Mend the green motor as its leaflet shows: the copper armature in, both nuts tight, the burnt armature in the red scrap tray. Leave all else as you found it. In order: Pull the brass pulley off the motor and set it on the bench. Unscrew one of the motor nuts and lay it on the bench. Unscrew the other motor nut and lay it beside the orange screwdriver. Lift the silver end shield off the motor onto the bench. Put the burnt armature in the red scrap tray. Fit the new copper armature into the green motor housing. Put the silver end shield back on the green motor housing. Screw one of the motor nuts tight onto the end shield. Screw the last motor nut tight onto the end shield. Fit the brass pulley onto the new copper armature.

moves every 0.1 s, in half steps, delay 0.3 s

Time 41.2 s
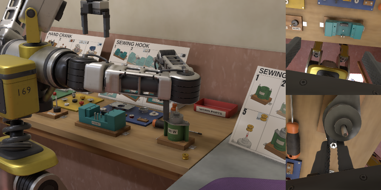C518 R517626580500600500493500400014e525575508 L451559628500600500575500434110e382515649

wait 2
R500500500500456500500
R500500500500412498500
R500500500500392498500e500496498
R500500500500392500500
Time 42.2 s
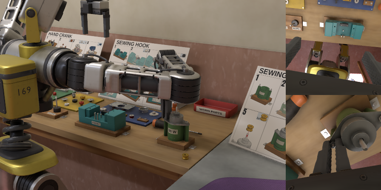C518 R517626580500600500567500426009e525575508 L451559628500600500575500434110e382515649

R500500500500392498500
R500500500500392498500
R500500500500392500500
R500500500500392500500
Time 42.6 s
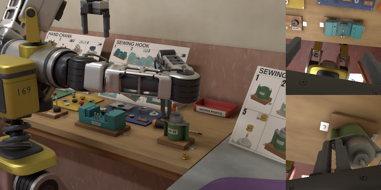C518 R517626580500600500600500497009e525575508 L451559628500600500575500434110e382515649

R500500500500392500500e500496498
R500500500500390500500
R500500500500390498500
R502500500500392498500
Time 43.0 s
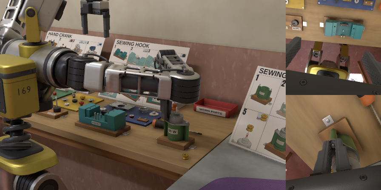C518 R517626580500600501572500569009e525575508 L451559628500600500575500434110e382515649

R502500500500392500500
R502500500498392500500
R502500500500392498500e502492504
R502500500500392498500 Le500504498
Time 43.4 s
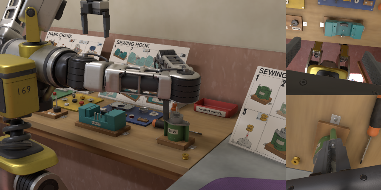C518 R517626580500600501501499600009e525575508 L451559628500600500575500434110e382515649

R502500500500392498500
R500500500500398500510
R500500500500434500506
hold
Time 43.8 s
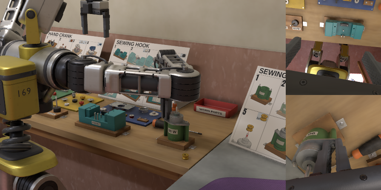C518 R517626580500600500429500571009e525573508 L451559628500600500575500434110e382516649

hold
R502500500500504500500
R500496500500526500500
R498490502500556500500
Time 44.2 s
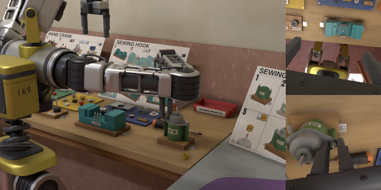C518 R517626580500600500408500538015e525573508 L451559628500600500575500434110e382515649

R498492502500586500500
R498496502500608500500
R498500500500620500500
R498500500500622500500
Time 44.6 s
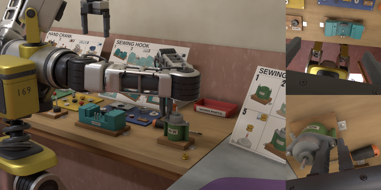C518 R517625580500600500422500562015e525573508 L451559628500600500575500434110e382515649

R500500500500622500500
R500500500500620500500
R500500500500620500500
R500500500502622500500e500492500
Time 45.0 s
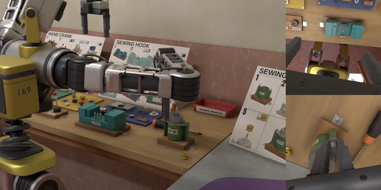C518 R516625580500600500497500600015e525574509 L451559628500600500575500434110e382515649

R500500500502622500500
R500498500500622500500
R500500500500622502500
R500500500500622502500
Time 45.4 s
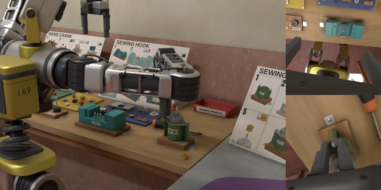C518 R517625580501600500576499565015e525574509 L451559628500600500575500434110e382515649

R500500500500620500500
R500500500500620500500
R500500500500622500500
R500500500500622500500e500494498
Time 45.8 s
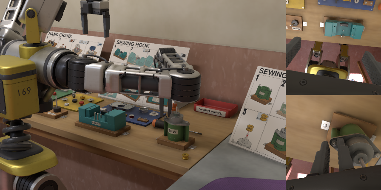C518 R517625580500600500598500482015e525574509 L451559628500600500575500434110e382515649

R500500500500622500500
R500500500500622500500
R500502500500622500500
R500500500500620500500
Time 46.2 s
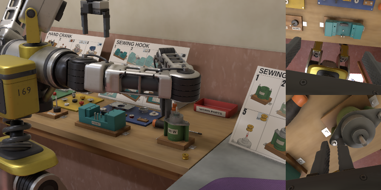C518 R516624580500600500548500412015e525574509 L451559628500600500575500434110e382515649

R502500500500620500500
R502502498500614500500
R502506498500584500500e500494500
R500508498500546500500
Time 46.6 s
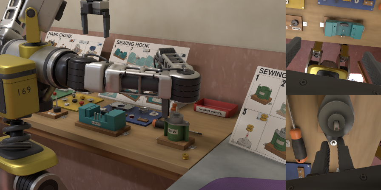C518 R517625580500600500462500407015e525574509 L451559628500600500575500434110e382515649

R502506500500518500500
R500504500500506500485
R500502500
hold
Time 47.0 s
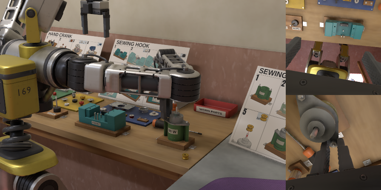C518 R517626580501600500421500439015e525574508 L451559628500600500575500434110e382515649

hold
hold
hold
hold
hold
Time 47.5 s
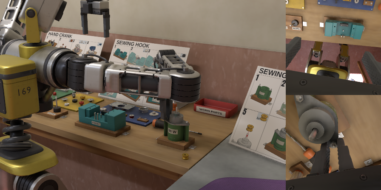C518 R517626580501600500420501440015e525574508 L451559628500600500575500434110e382515649

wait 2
R500500500500450500500
R500500500500402500500
R500500500500384500500
R500500500500382500500
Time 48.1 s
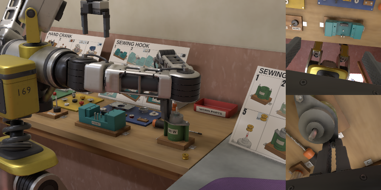C518 R517626580500600500420500440009e525574508 L451559628500600500575500434110e382515649

R500500500500382500500
R500500500500382500500
R500500500500380500500e500496498
R500500500500380500500
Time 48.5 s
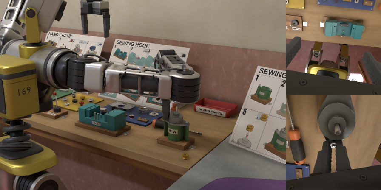C518 R517626580500600500486500401009e525575508 L451559628500600500575500434110e382515649

R500500500500382500500
R500500500500382500500
R500500500500382500500
R500500500500382500500e500496496
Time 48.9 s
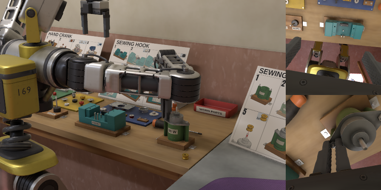C518 R517626580500600500567500426009e525574508 L451559628500600500575500434110e382515649

R500500500500380500500
R500500500500380500500
R500500500500382500500
R500500500500382500500
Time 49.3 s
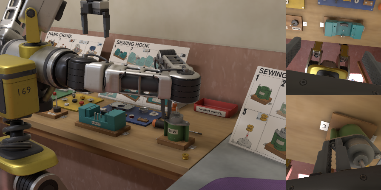C518 R517626580500600500600500503009e525574508 L451559628500600500575500434110e382515649

R500500500500382498500e500496496
R500500500500380500500
R502500500500380500500
R502500500500382500500
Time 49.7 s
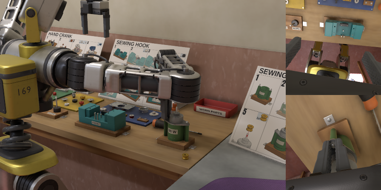C518 R517626580500600500562500578009e525575508 L451559628500600500575500434110e382515649

R502500500500382500500
R502500500500382498500e500496498
R500500500500382498500
R500500500500390500510
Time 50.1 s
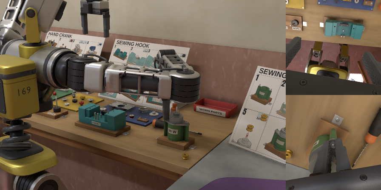C518 R517626580500600500480500598009e525574508 L451559628500600500575500434110e382515649

R500500500500428500506
hold
hold
R502500500500504500500
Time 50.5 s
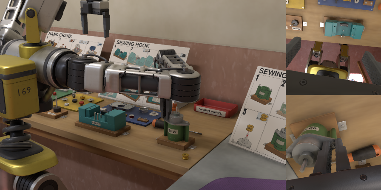C518 R517626580500600500413500550017e525574508 L451559628500600500575500434110e382515649

R500494500500526500500
R498490502500556500500
R498492502500586500500e501490506
R498496502500608500500
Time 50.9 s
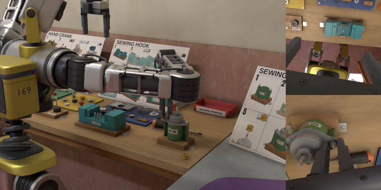C518 R517626580500600500408500540015e525574508 L451559628500600500575500434110e382515649

R498498500500620500500
R498500500500622500500
R500500500500622500500
R502500500500620502500
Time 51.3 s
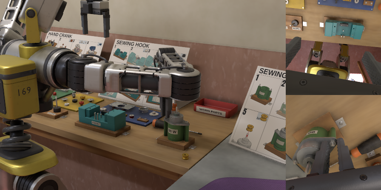C518 R517624580500600500445500583015e525573508 L451559628500600500575500434110e382515649

R502500500500620500500
R500500500500622500500e500498496
R498500500502622500500
R500500500502622500500
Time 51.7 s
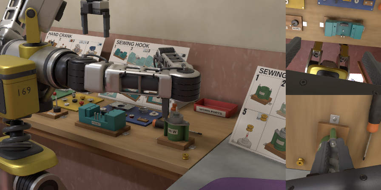C518 R517624580500600500530500595015e525574509 L451559628500600500575500434110e382515649

R500500500500622500500
R500500500500622500500e500498500
R500500500500620500500
R500500500500620500500
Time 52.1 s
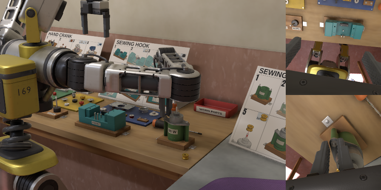C518 R517624580500600501593500536015e525574508 L451559628500600500575500434110e382515649

R500500500500622502500
R500500500500622500500e502494500
R500500500500622500500
R500498500500622500500
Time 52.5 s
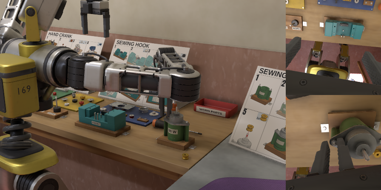C518 R517624580501600500587500451015e525574509 L451559628500600500575500434110e382514649

R500500500500622500500
R500502500500620500500
R500502500500620500500
R502502498500616500500
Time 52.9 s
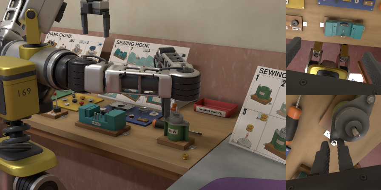C518 R517624580500600500516500401015e525573509 L451559628500600500575500434110e382516649

R502506498500584500500
R502508498500546500500e500494496
R502506500500518500500e498494496 Le500496502
R502502500502504500485
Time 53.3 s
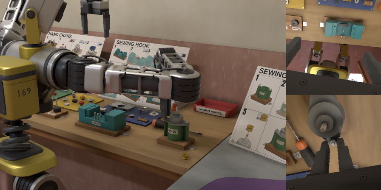C518 R517625580500600500434500425015e525574509 L451559628500600500575500434110e382516649

R500502500
R500504500500500500500
hold
hold
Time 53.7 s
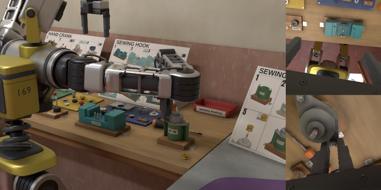C518 R517626580500600500420500440010e525574508 L451559628500600500575500434110e382515649

hold
R500502500500450500500
R500502500500402500500
R500502500500382500500
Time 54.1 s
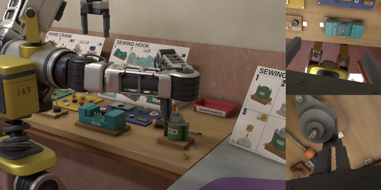C518 R517626580500600500420500440009e525574508 L451559628500600500575500434110e382515649

R500502500500380500500
R500502500500380498500
R500502500500380498500e500496498
R500502500500380500500
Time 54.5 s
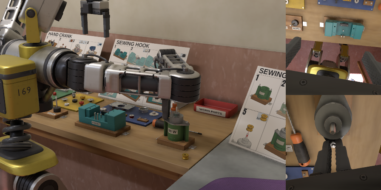C518 R517626580500600500474500403009e525574508 L451559628500600500575500434110e382515649

R500502500498380500500
R500502500498382500500
R500502500500382500500
R500502500500380500500e500496498
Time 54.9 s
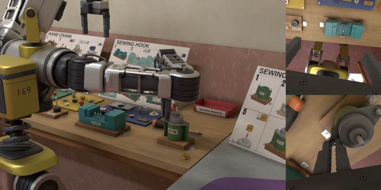C518 R517626580500600500558500419009e525574508 L451559628500600500575500434110e382515649

R500502500500380500500
R500502500500380500500
R500502500500380500500
R500502500500380500500
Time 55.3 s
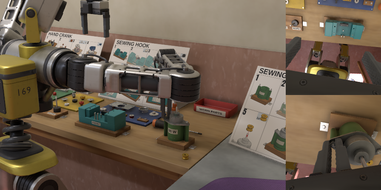C518 R517626580500600500600500492009e525574508 L451559628500600500575500434110e382515649

R500502500500382500500e500498498
R500502500500382500500
R500502500500380500500
R500502500500380500500
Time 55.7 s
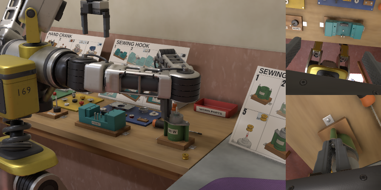C518 R517626580500600500570500572009e525574508 L451559628500600500575500434110e382515649

R502502500500380498500e500496500
R502502500500382498500
R502502500500382500500
R500502500500380500500
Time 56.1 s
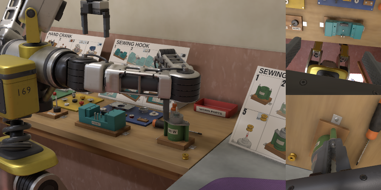C518 R517626580500600500490500599009e525574508 L451559628500600500575500434110e382515649

R500502500500388500510
R500502500500430500506
R500502500500474500500
R504502500500496498500
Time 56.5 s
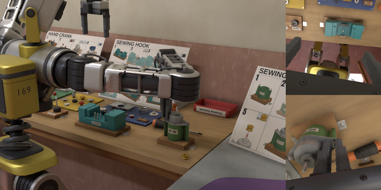C518 R517626580500600500417500556009e525574508 L451559628500600500575500434110e382515649

R502500500500504498500
R500494502500526500500
R498490502500556500500e502490502
R498492502500586500500
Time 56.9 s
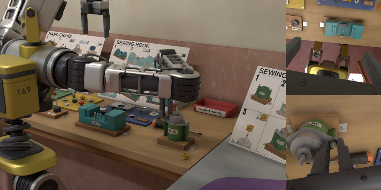C518 R517626580500600500407500538015e525574508 L451559628500600500575500434110e382515649

R498496502500608500500
R498498500500620502500
R500500500500622500500
R500500500500622500500
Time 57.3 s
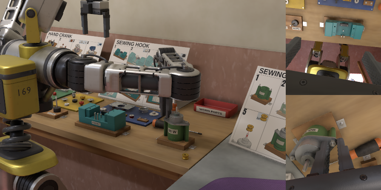C518 R517624580500600500435500576015e525573508 L451559628500600500575500434110e382515649

R500500500500620500500e500498496
R500500500502620500500
R500500500502622500500
R500500500500622500500
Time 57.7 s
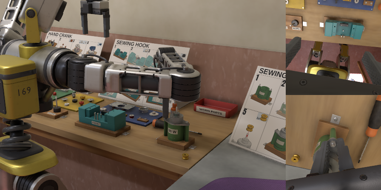C518 R516624580500600500518500598015e525574509 L451559628500600500575500434110e382515649

R500500500500622500500e500498498
R500500500500622500500
R500500500500622502500
R500500500500620502500
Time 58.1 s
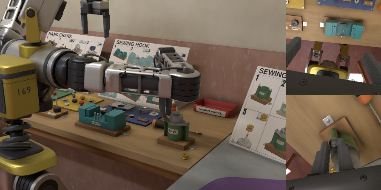C518 R517624580500600500588500548015e525574509 L451559628500600500575500434110e382515649

R500500500500620500500e502494500
R500500500500622500500
R500498500500622500500
R500500500500622500500
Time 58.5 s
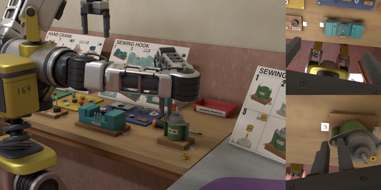C518 R517624580500600500592500462015e525574509 L451559628500600500575500434110e382515649

R500502500500622500500
R500500500500620500500
R500500500500620500500
R500500498500622500500e500494500
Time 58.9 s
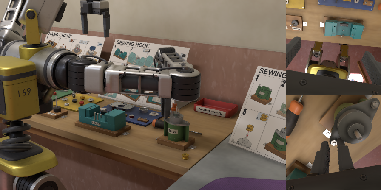C518 R517624580500600500528500404015e525573509 L451559628500600500575500434110e382516649

R502502498500616500500
R502506498500582500500
R502510500500546500500
R502506500500518500500
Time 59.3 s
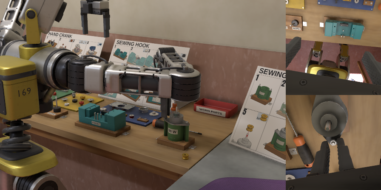C518 R517624580500600500443500418015e525573509 L451559628500600500575500434110e382516649

R500504500500506500485
hold
hold
hold
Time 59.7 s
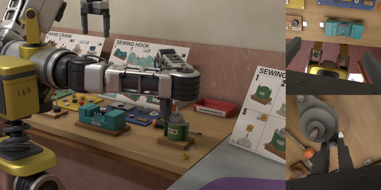C518 R517626580500600500421500439014e525574508 L451559628500600500575500434110e382516649

hold
hold
R500502500500450500500
R500500500500402500500
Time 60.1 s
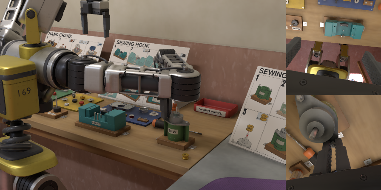C518 R517626580500600500421500439009e525574508 L451559628500600500575500434110e382516649

R500500500500382500500
R500500500500382500500
R500500500500382500500e500494500
R500500500500382500500
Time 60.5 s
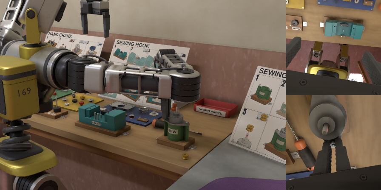C518 R517626580500600500456500410009e525574508 L451559628500600500575500434110e382516649

R500500500500382500500
R500500500500382500500
R500500500500382500500
R500500500500380498500
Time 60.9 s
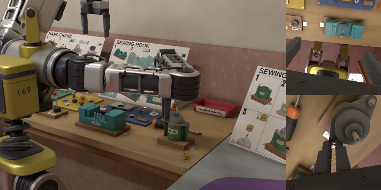C518 R517626580500600500540500408009e525573508 L451559628500600500575500434110e382515649

R500500500500380500500e500496496
R500500500500382500500
R500500500500382500500
R500500500500382500500
